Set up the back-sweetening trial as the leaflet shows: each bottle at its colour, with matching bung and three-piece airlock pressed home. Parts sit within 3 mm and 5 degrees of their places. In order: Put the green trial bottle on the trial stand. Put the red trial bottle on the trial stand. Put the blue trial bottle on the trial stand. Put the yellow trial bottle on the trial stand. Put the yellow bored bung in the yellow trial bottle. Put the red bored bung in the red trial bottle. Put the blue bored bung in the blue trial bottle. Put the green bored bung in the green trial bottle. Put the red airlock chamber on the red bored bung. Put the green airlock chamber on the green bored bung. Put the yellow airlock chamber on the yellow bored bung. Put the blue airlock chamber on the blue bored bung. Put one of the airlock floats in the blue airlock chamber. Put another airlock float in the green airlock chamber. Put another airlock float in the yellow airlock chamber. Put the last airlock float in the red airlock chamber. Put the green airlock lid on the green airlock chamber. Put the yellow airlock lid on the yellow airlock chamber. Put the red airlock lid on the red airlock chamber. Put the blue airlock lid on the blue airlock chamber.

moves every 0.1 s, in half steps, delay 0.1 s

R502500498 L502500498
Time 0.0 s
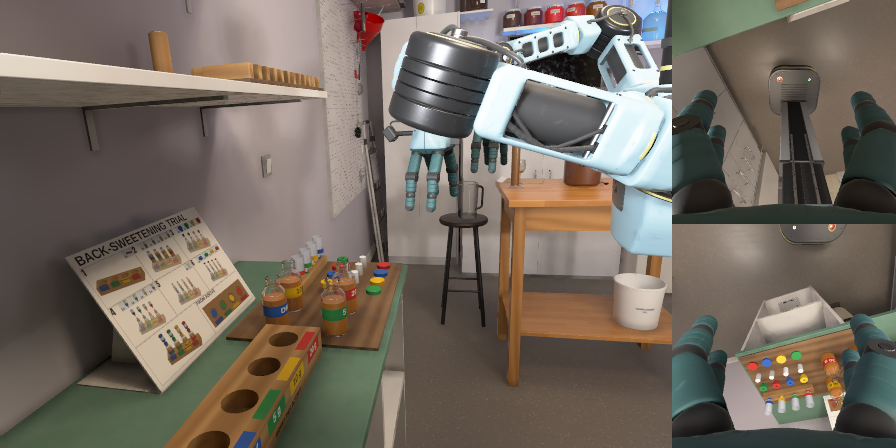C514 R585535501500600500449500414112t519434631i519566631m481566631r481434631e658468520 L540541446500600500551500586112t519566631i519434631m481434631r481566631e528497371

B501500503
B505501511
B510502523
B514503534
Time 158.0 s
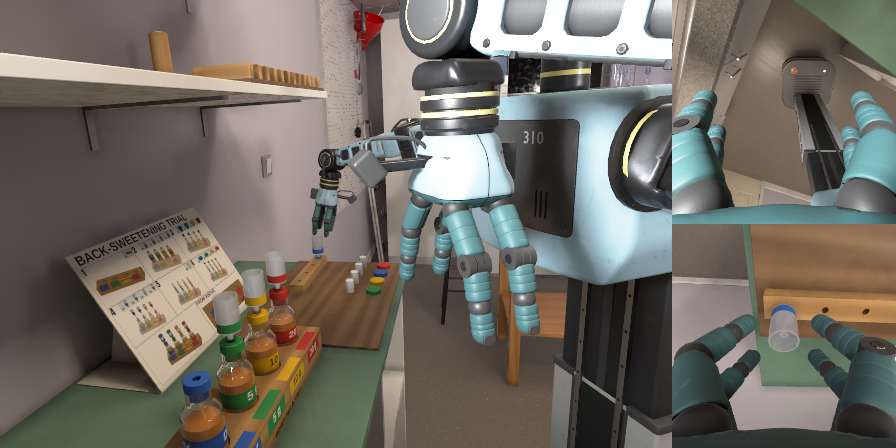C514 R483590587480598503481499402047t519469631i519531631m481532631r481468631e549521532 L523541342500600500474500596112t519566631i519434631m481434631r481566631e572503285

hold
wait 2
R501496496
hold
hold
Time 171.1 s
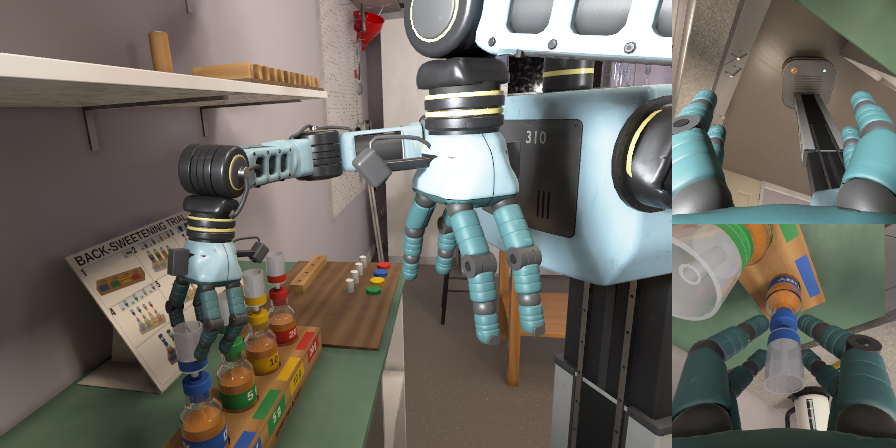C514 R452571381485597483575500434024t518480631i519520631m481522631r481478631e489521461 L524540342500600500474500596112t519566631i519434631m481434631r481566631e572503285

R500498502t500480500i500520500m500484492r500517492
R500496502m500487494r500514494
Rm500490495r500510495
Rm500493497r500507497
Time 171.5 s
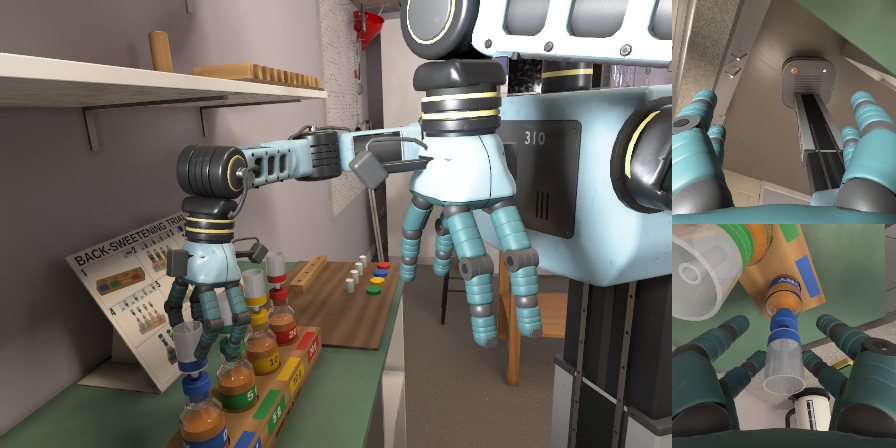C514 R452571381486598484575500434061t518461631i519538631m481523629r481477630e489521461 L523541341500600500474500596112t519566631i519434631m481434631r481566631e572503285

Rm500496498r500504498
Ri500501500m500499500r500501500
Rm500502501r500497501
Rm500505501r500494501
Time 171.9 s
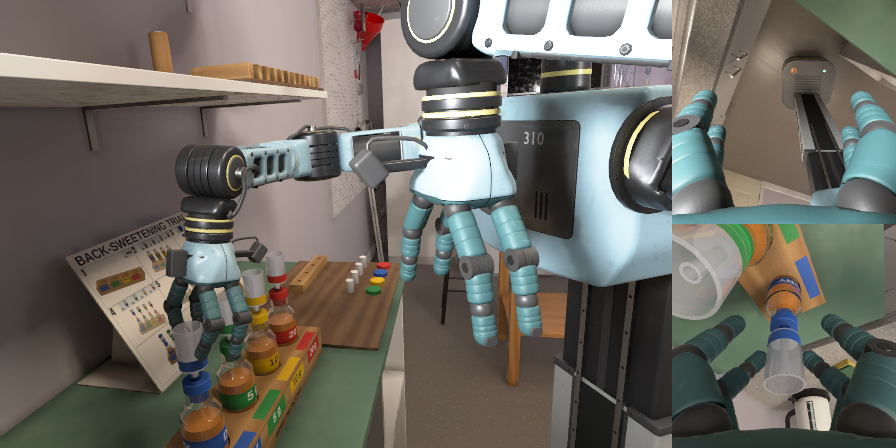C514 R452571381486598484575500434065t518459631i519540631m481524629r481476629e489521461 L524541341500600500474500596112t519566631i519434631m481434631r481566631e573503285

Rm500507501r500492501
Rm500512502r500488502
Rm500512501r500488501
Rm500510501
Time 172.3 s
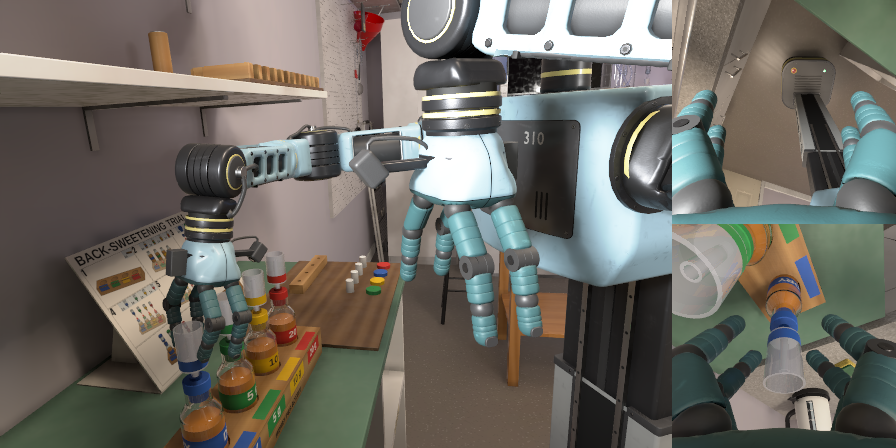C514 R452571381486598484575500434066t518459631i519541631m481531630r481468630e489521461 L524541341500600500474500596112t519566631i519434631m481434631r481566631e573503285

R501486504r500495500
R500466502r500497500
R504444511
R511430524
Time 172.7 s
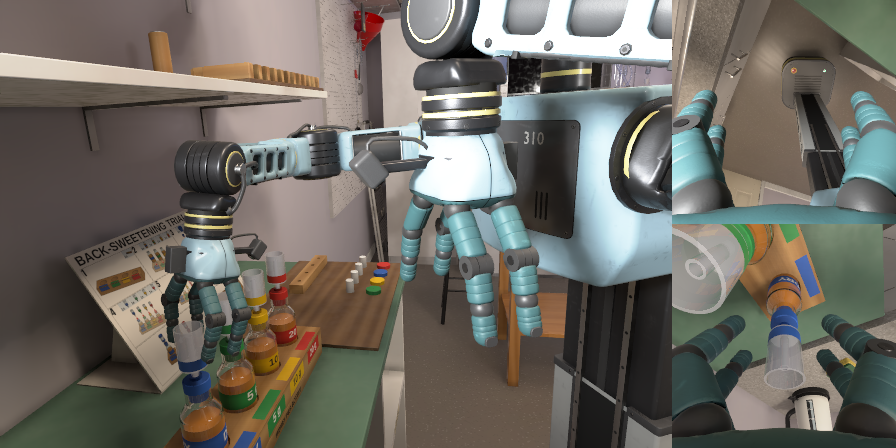C514 R452569381486598484575500434066t518459631i519541631m481541631r481460631e489520461 L524541341500600500474500596112t519566631i519434631m481434631r481566631e573503285

R518426553t500512500i500488500m500488500r500512500
R528432584500504500500
R538448613502506500500t500512500i500488500m500488500r500512500
R545462630504510497500t500503499i500495499m500495499r500505499
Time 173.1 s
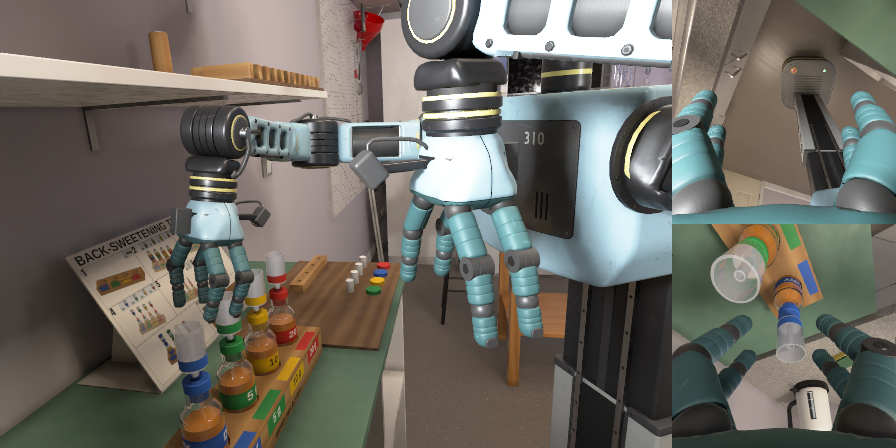C514 R454558388486598484575500434050t518467631i519533631m481533632r481467631e489515468 L524541341500600500474500596112t519566631i519434631m481434631r481566631e573503285

R549476637505514495500t500514497i500480495m500480495r500520495
R551486639505516495500t500504499i500494499m500494499r500505499
R553496636505520493500t500515496i500478493m500478493r500521493
R555504636505522493500t500497501i500505502m500505502r500495502
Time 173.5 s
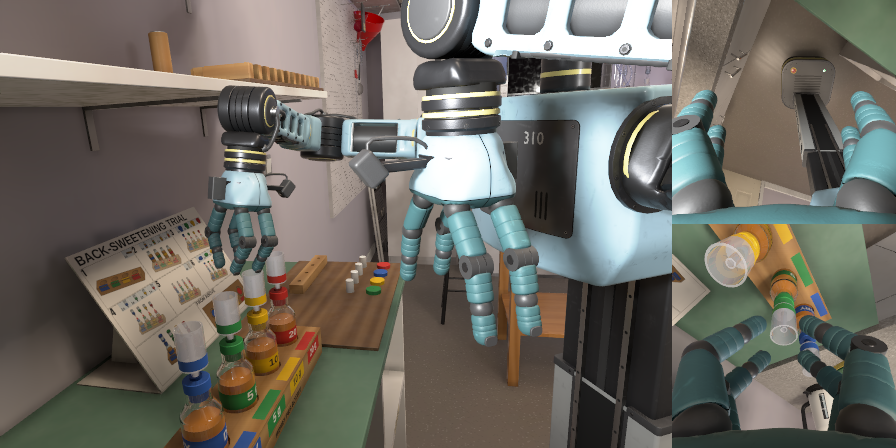C514 R461553409485598486570500429024t518479630i519519629m481519629r481481629e493514488 L524541342500600500474500596112t519566631i519434631m481434631r481566631e573503285

R557512636507526493500t500496502
R557518636506528491500
R556526634506530491500
R556532632506532491500
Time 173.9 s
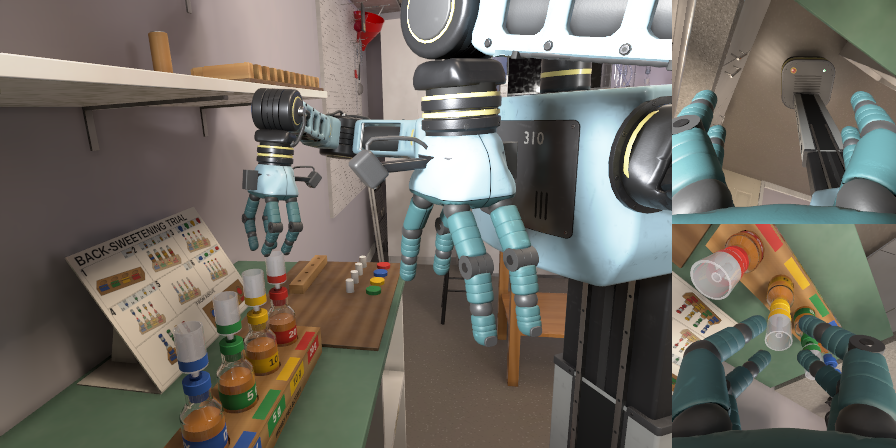C514 R470554431486599490560500420029t518477631i519522631m481522631r481478630e504516507 L524541342500600500474500596112t519566631i519434631m481434631r481566631e573503285

R554540630506534491500
R553546628506534489500
R551554625506534489500
R551560625506532489500
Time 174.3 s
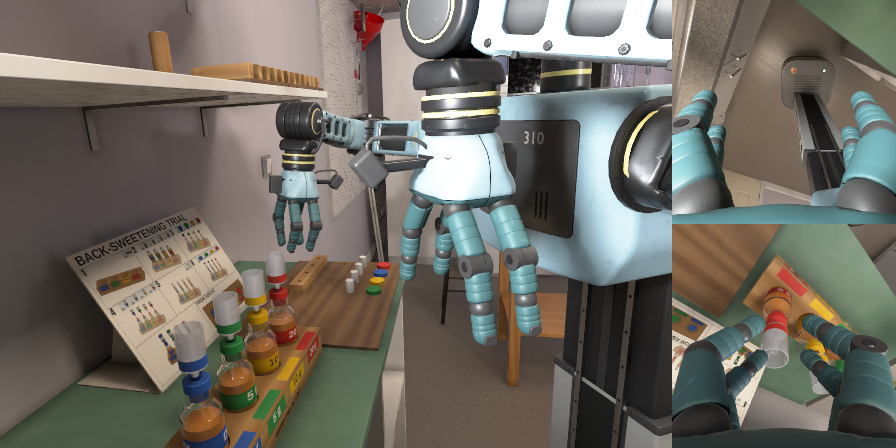C514 R478560452489599494544500410031t518476631i519524631m481524631r481476631e520517522 L524541342500600500474500596112t519566631i519434631m481434631r481566631e572503285

R548564623504532489500
R548566621504530491500
R546568620505528493500e614494529
R545570618503524493500
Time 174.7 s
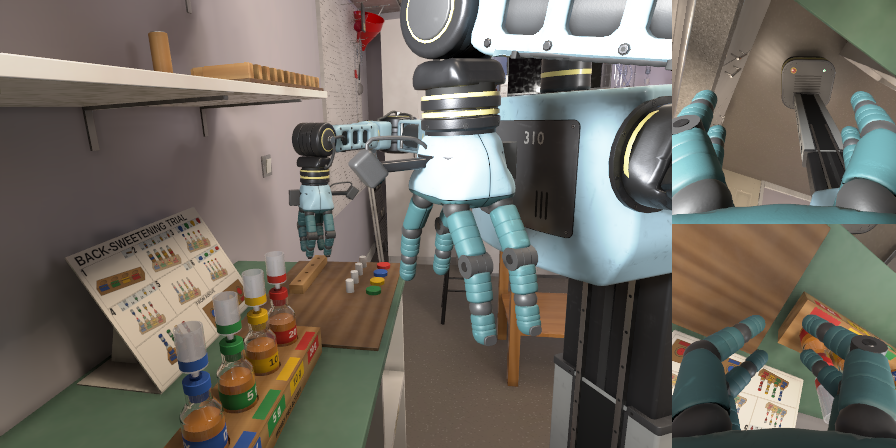C514 R485570472494600498527499404031t518476631i519524631m481524631r481476631e540517531 L524541342500600500474500596112t519566631i519434631m481434631r481566631e572503285

R545570618503522493500
R545570618503520493500
R545570618503516495500
R545568618501514496500e577488495
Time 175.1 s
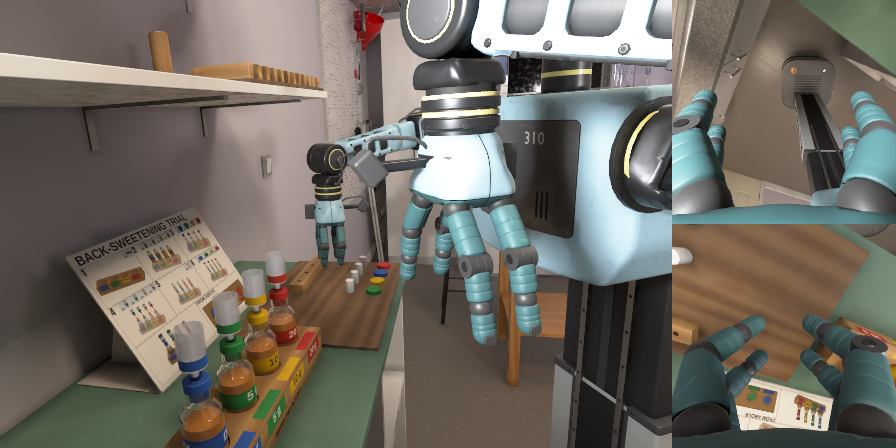C514 R492582492498600499514499401031t518476631i519524631m481524631r481476631e557515533 L524541342500600500474500596112t519566631i519434631m481434631r481566631e572503285

R544568620502510498500
R546566620
R543564616502504500500
R539560609
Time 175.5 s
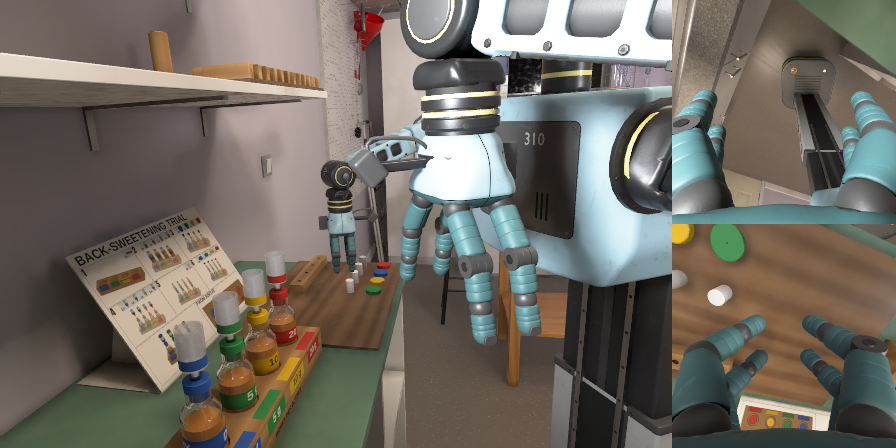C514 R499594511500600499508499400031t518476631i519524631m481524631r481476631e569513532 L524541342500600500474500596112t519566631i519434631m481434631r481566631e572503285

R537554597e522502496
R532546581
R524534559
R515518534
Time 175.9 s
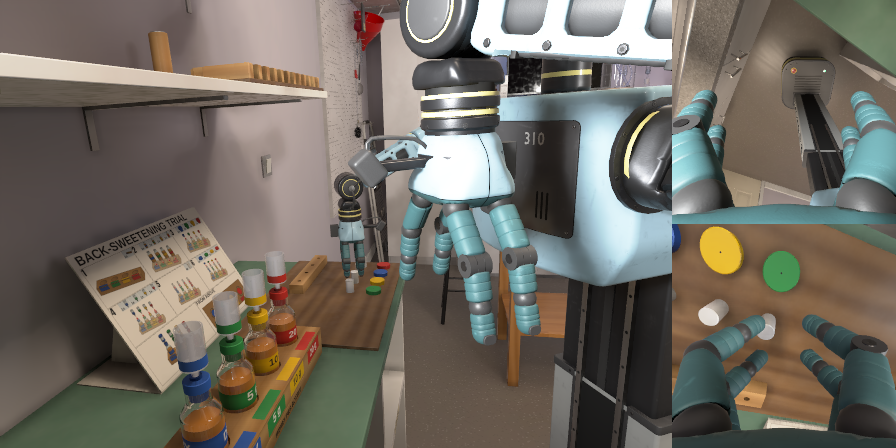C514 R505603528500600499507499400031t518476631i519524631m481524631r481476631e573512531 L523540342500600500474500596112t519566631i519434631m481434631r481566631e572503285

hold
R503500504
hold
hold
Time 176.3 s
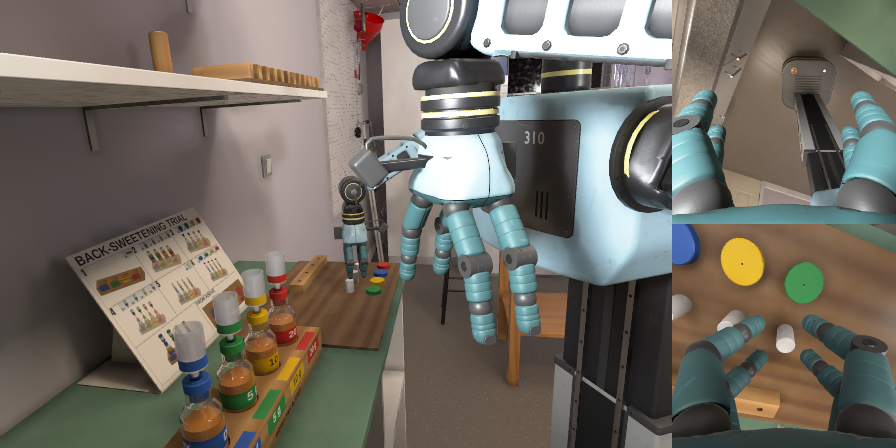C514 R506606532500600500507500400031t518476631i519524631m481524631r481476631e573513531 L524541342500600500474500596112t519566631i519434631m481434631r481566631e572503285

hold
hold
R504498497
R503498493
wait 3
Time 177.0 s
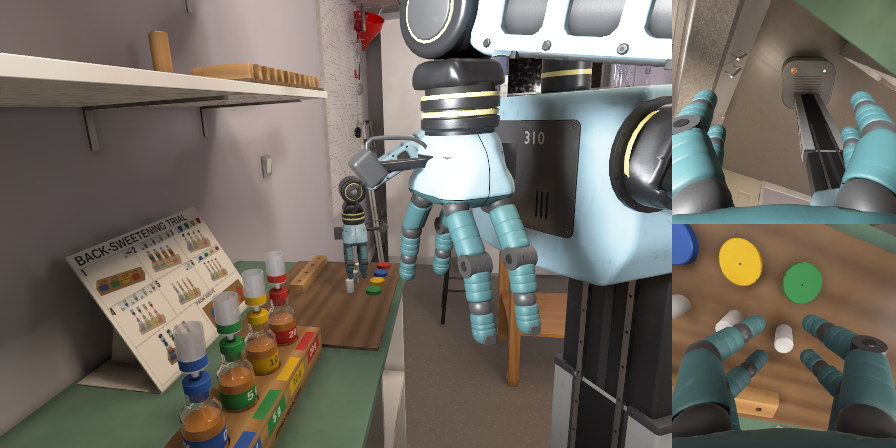C514 R506606532500600500507500400031t518476631i519524631m481524631r481476631e573513531 L524541342500600500474500596112t519566631i519434631m481434631r481566631e572503285

hold
R502514500
R500526502
R500532502
R502528500t500505500i500495500m500495500r500505500
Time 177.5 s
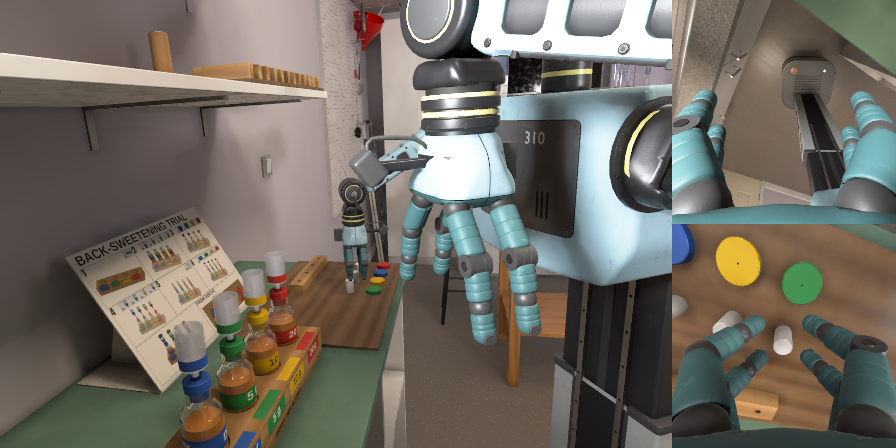C514 R506608532500600500507500400031t518476631i519524631m481524631r481476631e572513531 L524541342500600500474500596112t519566631i519434631m481434631r481566631e572503285

R502518500
R504510499t500505500i500495500m500495500
Rt500501500i500499500m500499500r500501500
Rt500507498i500489497m500489497r500510497
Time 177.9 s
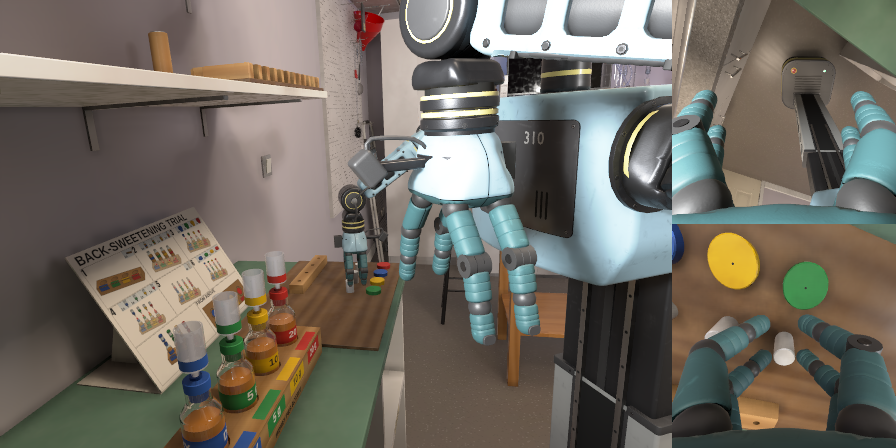C514 R506611532500600500507500400022t518481631i519519631m481520631r481480631e570513532 L523541342500600500474500596112t519566631i519434631m481434631r481566631e572503285

Rt500502500i500498500m500498500r500503500
Rt500506498i500491497m500490497r500509497
Rt500498501i500503501m500500501r500501501
hold
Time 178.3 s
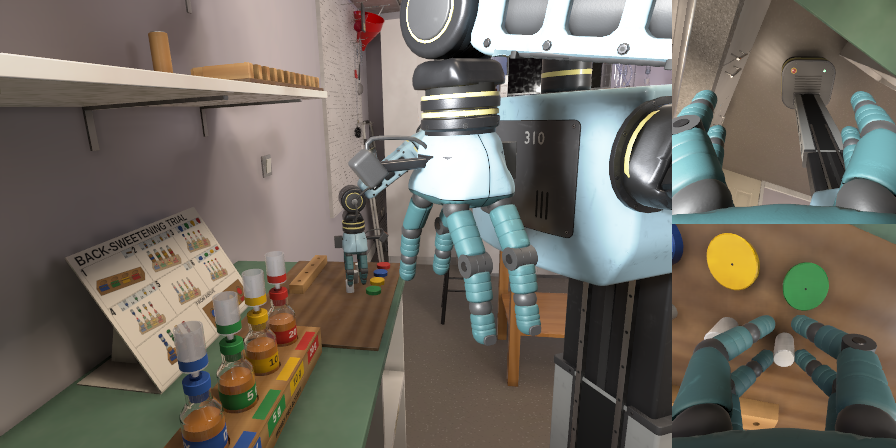C514 R506612532500600500507500400012t518485630i519514630m481517631r481483631e570513532 L524541342500600500474500596112t519566631i519434631m481434631r481566631e572503285

hold
hold
R502488500m500499499
R501476496m500498499
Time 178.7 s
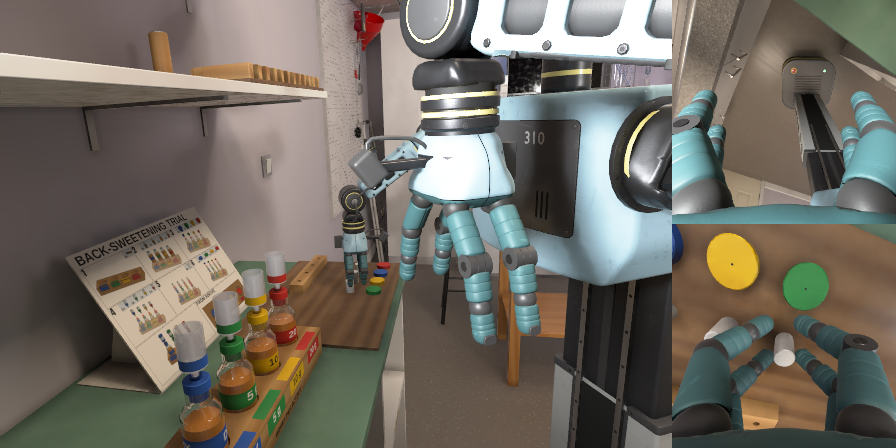C514 R506612532500600500507500400017t518483631i519516631m481518632r481482632e570513532 L524541342500600500474500596112t519566631i519434631m481434631r481566631e572503285

R495460473
R490448447m500498499r500502499e512496498
R480440416e502498500
R474438397e488502502
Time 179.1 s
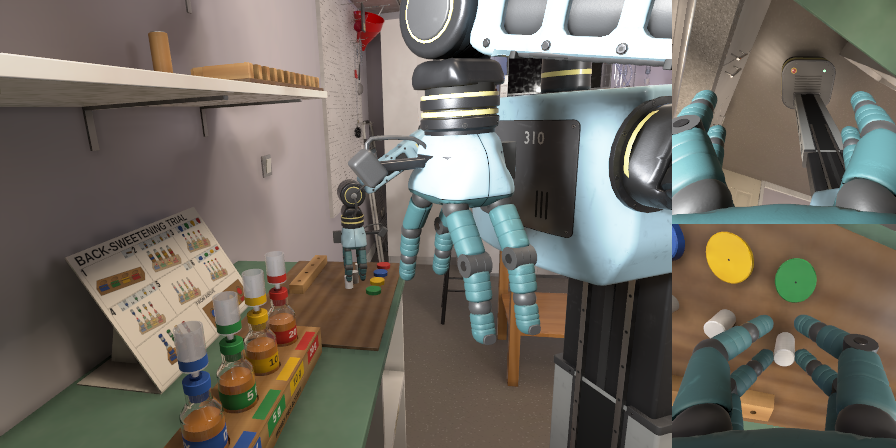C514 R505606528500600500507500400017t518483631i519517631m481518631r481482632e571512531 L524540342500600500474500596112t519566631i519434631m481434631r481566631e572503285

R471438383r500502499e474506505
R470438377m500498499e460512506
R470438375r500503499
R469438374
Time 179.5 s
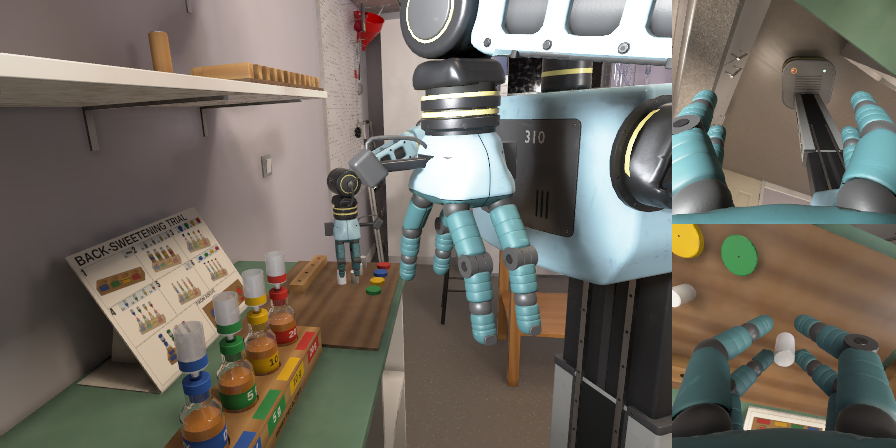C514 R500596511500600500507500400017t518483631i519517631m481518631r481483631e569513532 L524541342500600500474500596112t519566631i519434631m481434631r481566631e572502285

R467438372
R467440372m500497500
R467440372
R467440374
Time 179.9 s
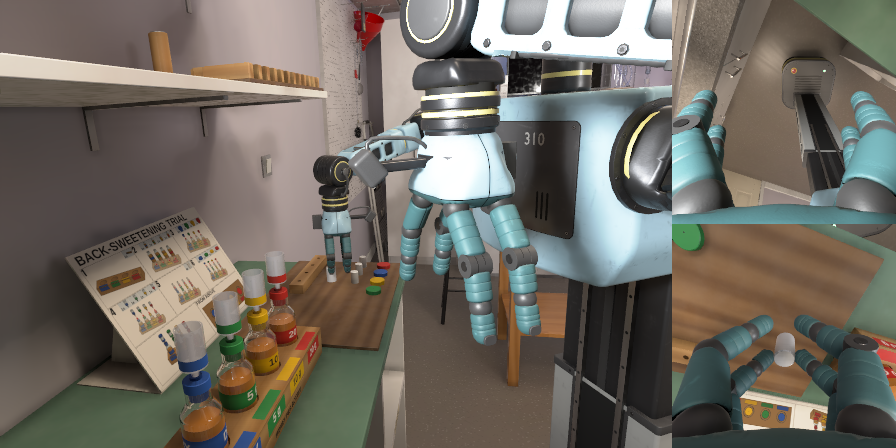C514 R495586490500600501507501400017t518483631i519517631m481518631r481483631e556515533 L524541342500600500474500596112t519566631i519434631m481434631r481566631e572503286

R467440374
R467440374
R466438374m500497499
R467438374e368500438
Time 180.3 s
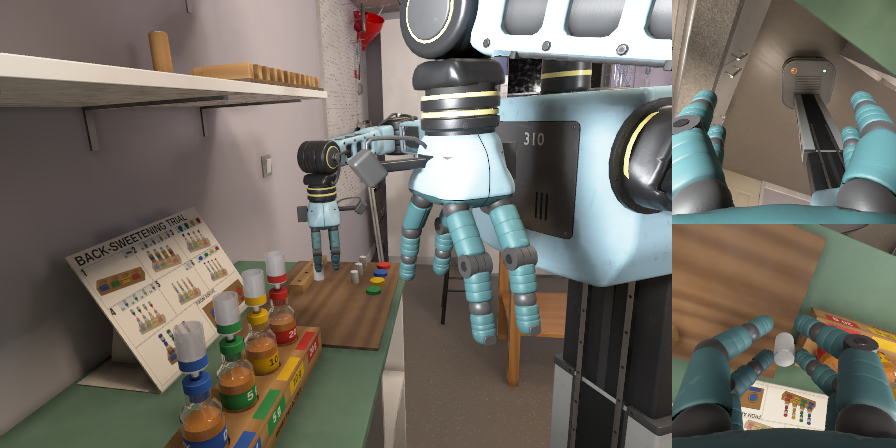C514 R489577470500600501507501400017t518483631i519517631m481517631r481483631e536518530 L524541342500600500474500596112t519566631i519434631m481434631r481566631e572503286

R467438374r500503500e371492425
R471438373e379486413
R471440373m500497499r500504499e390484403 Le500498502
R469442372r500504499
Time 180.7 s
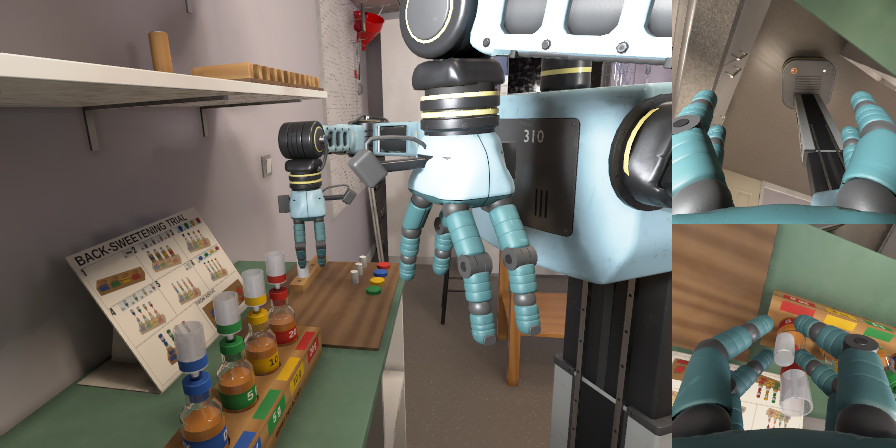C514 R483567449500600500507500400017t518483631i519517631m481517631r481483632e515518518 L523541342500600500474500596112t519566631i519434631m481434631r481566631e572502285

R467444372
R463446373m500496499
R459450373
R453456375
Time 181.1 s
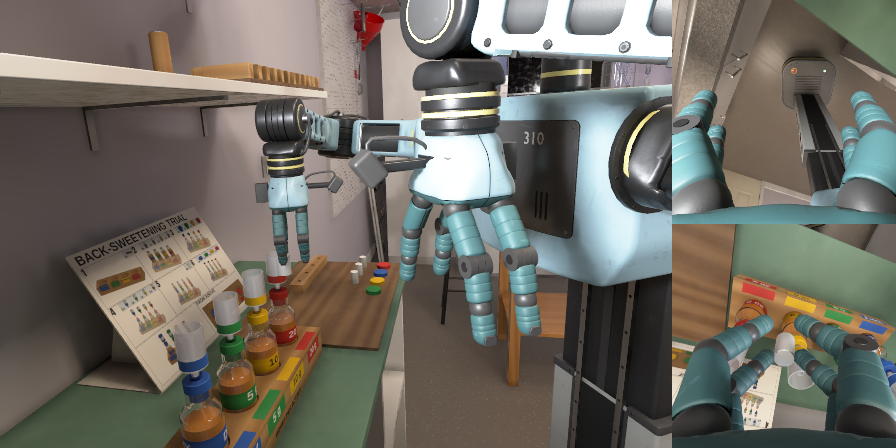C514 R477557428500600501507501400017t518483631i519517631m481517631r481483631e499515500 L524541342500600500474500596112t519566631i519434631m481434631r481566631e573502286

R447464374
R443472375m500496498
R439482373r500504498
R439492375
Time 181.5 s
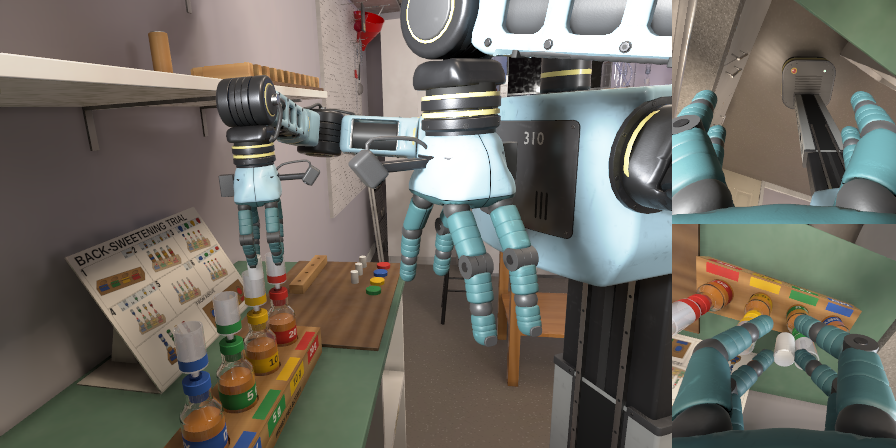C514 R468551408501600501507501400017t518483631i519517631m481517631r481483632e491511479 L524541341500600500474500596112t519566631i519434631m481434631r481566631e573502286

R441502383
R447508394m500496499
R454512409
R464512428
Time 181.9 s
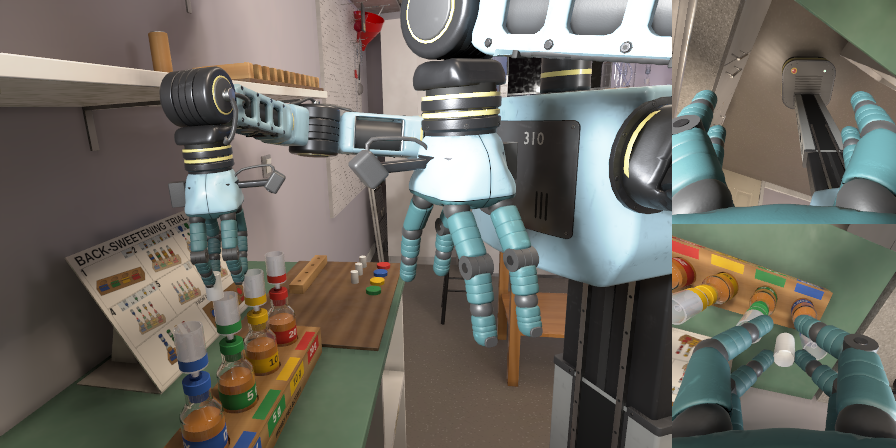C514 R459550387502600501507501400017t518483631i519517631m481517631r481483631e490509456 L524541341500600500474500596112t519566631i519434631m481434631r481566631e573502286

R475510456
Rr500504499
R493502497
hold
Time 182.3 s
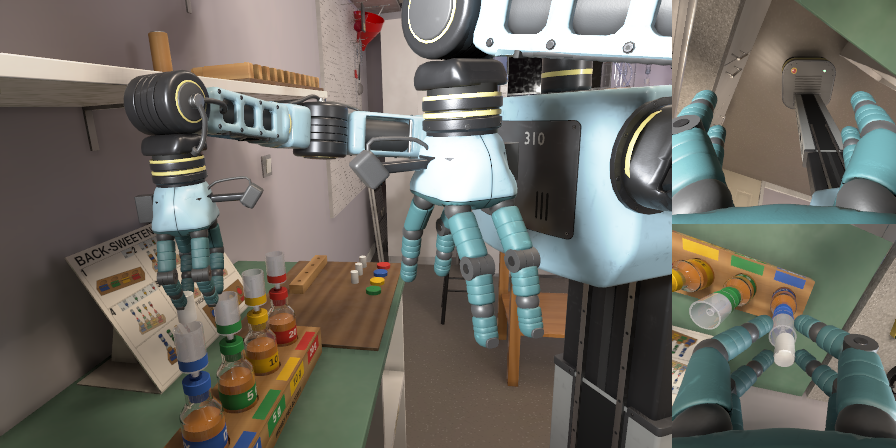C514 R454552377501600501507501400017t518483631i519517631m481517631r481483631e493509442 L524541341500600500474500596112t519566631i519434631m481434631r481566631e573502286

hold
hold
hold
R503502506504500501500
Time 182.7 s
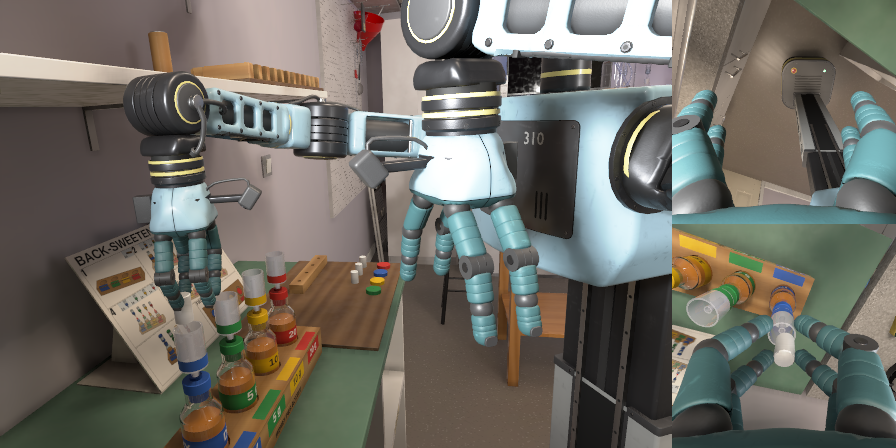C514 R453552377500600500507500400017t518483631i519517631m481517631r481483631e493509442 L524541341500600500474500596112t519566631i519434631m481434631r481566631e573502285

R504506509509500502500m500496500
R504512509
R503518506
R503522504m500495499
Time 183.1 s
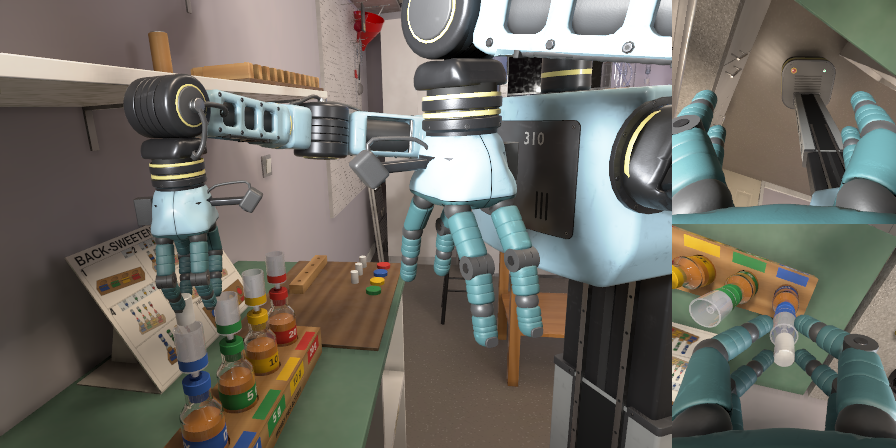C514 R453553378499600503507503400017t518483631i519517631m481517632r481483631e494509442 L524541341500600500474500596112t519566631i519434631m481434631r481566631e573502285

R503524504r500505500
R503524504
R503524504
R503520504m500495498
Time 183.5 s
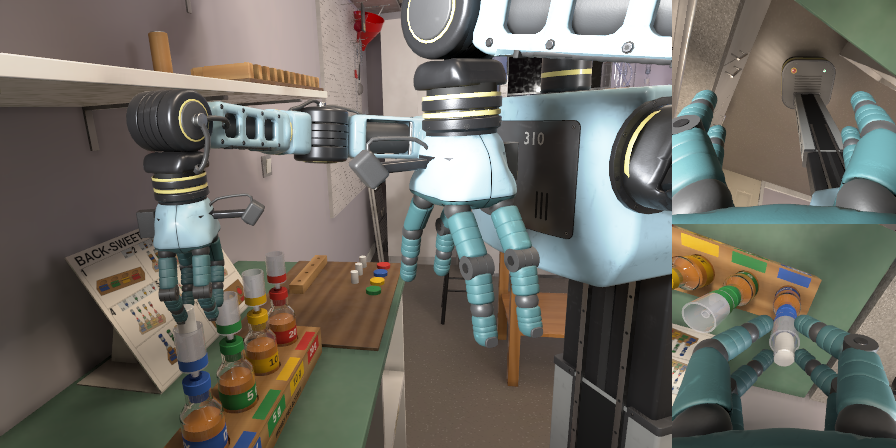C514 R454557378499600504507504400017t518483631i519517631m481517632r481483632e493511442 L524541341500600500474500596112t519566631i519434631m481434631r481566631e573502285

R503516504r500505498
R503510504
hold
Rr500505498
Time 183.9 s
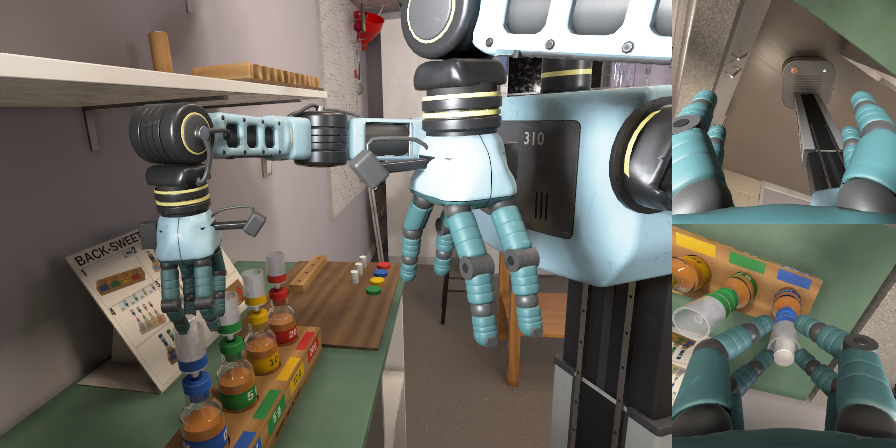C514 R454560378499600504507504400017t518483631i519517631m481517631r481483632e493512442 L524541341500600500474500596112t519566631i519434631m481434631r481566631e573502285

hold
Rr500505498
hold
Rm500496498r500505498
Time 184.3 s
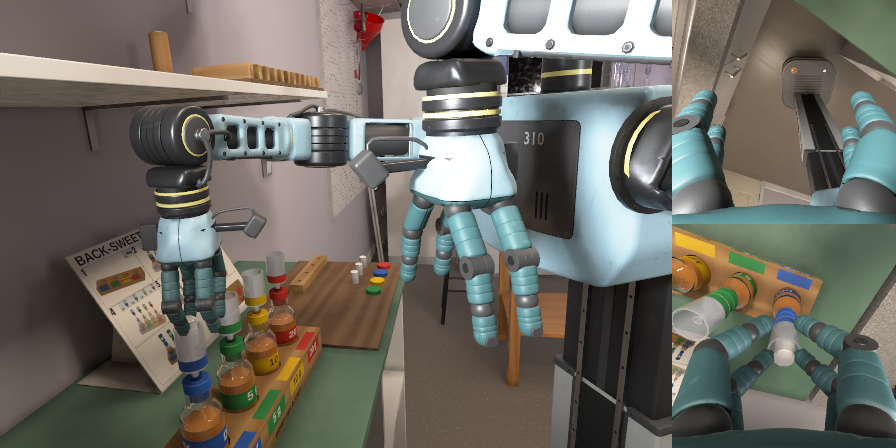C514 R454560378499600504507504400017t518483631i519517631m481517631r481483631e493513442 L524541341500600500474500596112t519566631i519434631m481434631r481566631e573502285

hold
R503498507r500505498
Rm500495498
hold
Rr500504498
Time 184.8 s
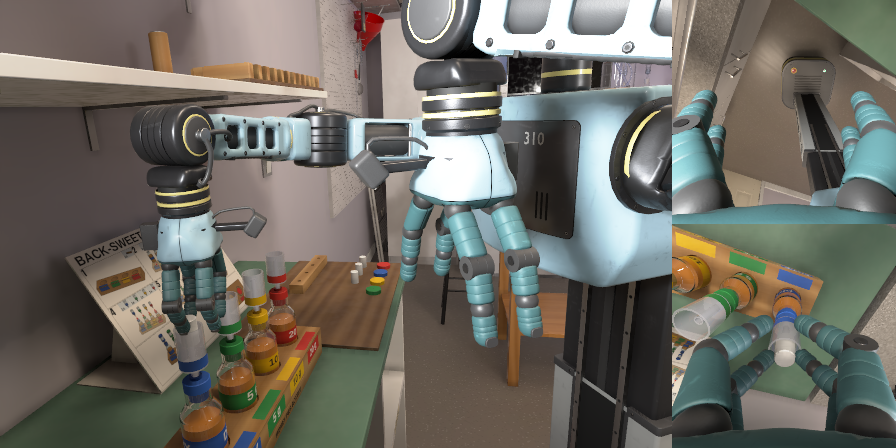C514 R454560378499600504507504400017t518483631i519517631m481518631r481484631e493513443 L524541341500600500474500596112t519566631i519434631m481434631r481566631e573502285

hold
hold
Rr500504499
Rm500494498
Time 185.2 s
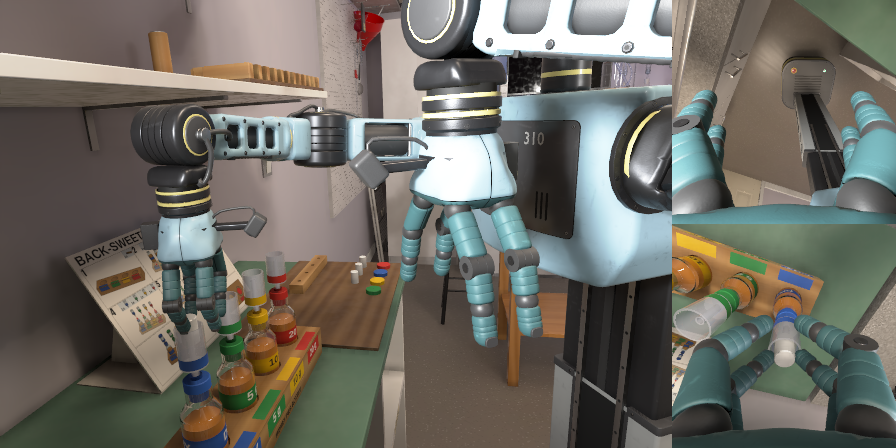C514 R454560379499600504507504400017t518483631i519517631m481517631r481484630e493513443 L524541341500600500474500596112t519566631i519434631m481434631r481566631e573502285

hold
R503500506
Rt500490500i500510500m500505499r500494500
Rt500484500i500516500m500514500r500484500
